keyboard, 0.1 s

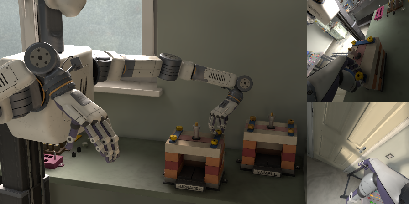R -136 405 939, 0 100 0, 91 0 -41, 96, tips 15 -12 123, 21 106 124, 4 106 125, -13 107 122, -28 104 102. L 277 692 1805, 1 100 -1, 88 0 47, 20, tips 15 -29 124, 24 -64 125, 6 -64 125, -10 -43 56, -22 -42 51. Base. Camera 896, 0 30 95, 100 0 0

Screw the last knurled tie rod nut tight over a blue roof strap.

L> r1 e5 x15
